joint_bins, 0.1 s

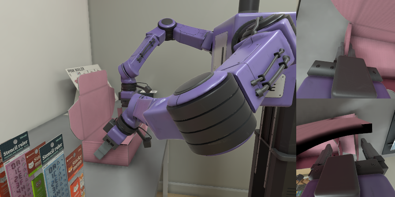R joints 113 24 47 102 -55 -64 85, 470 -105 69, 0 1 -100, -7 -100 -1, 94. L joints 59 57 90 122 -139 -75 100, 504 170 38, 66 -5 -75, -7 -100 0, 13. Torso joints 757. Base. Camera 267 735 358, 14 -96 -23, -99 -14 -1

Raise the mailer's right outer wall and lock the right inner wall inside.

124 127 126 126 124 134 127 254 128 128 128 128 128 128 128 25 128 128 128 128
